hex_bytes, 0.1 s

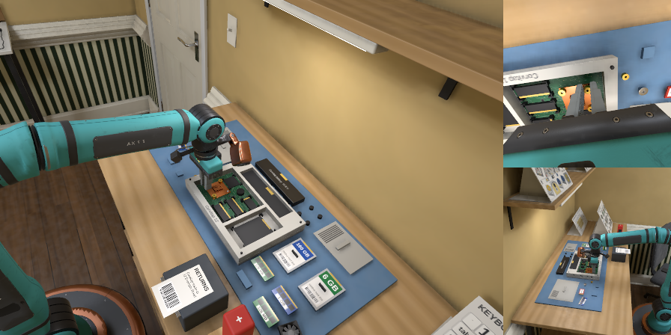R -84 690 675, 0 100 0, -61 0 79, 13. Base. Camera 743, 6 67 74, 100 -8 0

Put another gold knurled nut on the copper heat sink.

800800800800800800EC1800800800
